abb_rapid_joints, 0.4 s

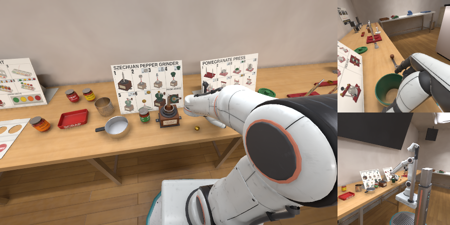R joints -7 -3 137 -86 69 162, 515 -158 865, 60 -27 -75, -42 -91 0, 87, tips 21 -7 177, 22 140 178, 9 62 105, -14 58 93, -30 57 83. Torso joints 361. Base. Head -1 48. Camera 19 155 1426, 67 -1 -74, -2 -100 0
MoveAbsJ [-6.6,-2.7,137.0,-86.1,68.7,161.5], vmax, fine, tool0;
g_MoveTo 86.8;
Set_thumb [21.4,-7.5,176.8];
Set_index [21.7,139.5,178.4];
Set_middle [9.2,61.6,104.8];
Set_ring [-13.8,57.6,93.1];
Set_little [-30.4,56.8,82.8];
Set_torso [361.5];
Set_base [0.0,0.0,0.0];
Set_head [-1.0,48.1];

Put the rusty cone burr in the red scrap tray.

MoveAbsJ [-9.2,-8.1,137.4,-84.0,72.7,155.4], vmax, fine, tool0;
g_MoveTo 67.9;
Set_thumb [21.5,6.4,176.9];
Set_index [21.8,125.8,178.5];
Set_middle [9.2,61.5,104.9];
Set_ring [-13.8,57.7,93.9];
Set_little [-29.5,55.8,84.4];
Set_base [0.0,-0.1,0.0];
